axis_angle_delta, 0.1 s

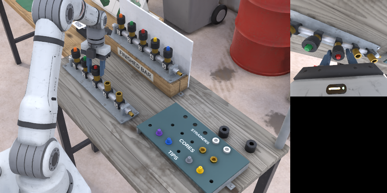R 448 368 104, -17 -10 -98, 51 -86 0, 47. Base. Camera -29 -668 1048, 41 59 -70, 82 -58 -1

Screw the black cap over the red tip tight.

position: 0.1 0.1 0.1; rotation: 0.56 -0.83 0.00 4.3
base: 0.0 0.0 0.0
